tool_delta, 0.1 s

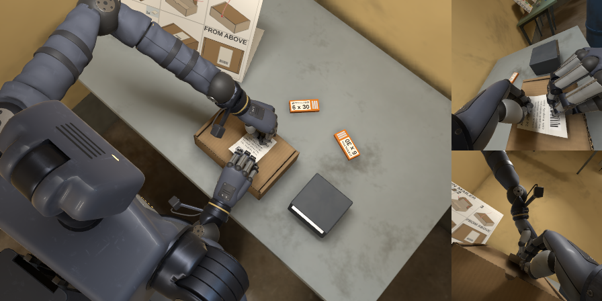R 41 1230 414, 37 49 79, 31 -87 39, 2, tips 15 36 124, 21 54 124, 4 53 126, -12 53 121, -28 52 109. L 93 1246 466, 4 99 -11, -97 6 22, 0, tips 15 -49 122, 22 -53 125, 4 -46 123, -12 -49 121, -28 -53 109. Base. Camera 1332, 0 94 33, 100 0 0

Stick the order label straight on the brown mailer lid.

R500501500502500500515t500492500i500507501m500509500r500508500l500510500 L498503510499501500500t503486491i499511495m499502500r500497501l500500500 B500500500
